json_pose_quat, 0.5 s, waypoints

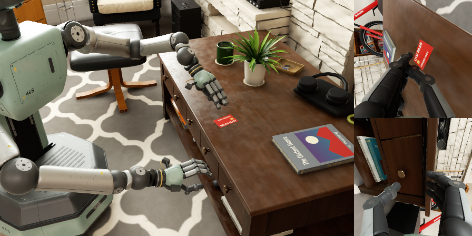R 737 76 138, 68 67 -30, 21 22 95, 55, tips 0 -37 145, 23 36 147, 0 36 147, -23 36 147. L 662 387 246, 75 -25 -61, -58 18 -80, 0, tips 0 -13 142, 23 -9 155, 0 -26 158, -23 -9 155. Camera 1118 -748 1055, -40 70 -59, 88 48 -3
{"right": {"position": [0.737, 0.076, 0.138], "rotation": [0.229, 0.308, 0.745, 0.545], "gripper": 0.055, "thumb": [0.000, -0.037, 0.145], "index": [0.023, 0.036, 0.147], "middle": [0.000, 0.036, 0.147], "ring": [-0.023, 0.036, 0.147]}, "left": {"position": [0.662, 0.387, 0.246], "rotation": [0.258, -0.527, 0.725, -0.362], "gripper": 0.000, "thumb": [0.000, -0.013, 0.142], "index": [0.023, -0.009, 0.155], "middle": [0.000, -0.026, 0.158], "ring": [-0.023, -0.009, 0.155]}}

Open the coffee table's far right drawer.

{"right": {"position": [0.736, 0.077, 0.101], "gripper": 0.056}, "left": {"position": [0.662, 0.386, 0.245], "rotation": [0.257, -0.527, 0.725, -0.362], "thumb": [0.000, -0.031, 0.127], "index": [0.023, -0.010, 0.155], "middle": [0.000, -0.017, 0.157], "ring": [-0.023, -0.010, 0.155]}}
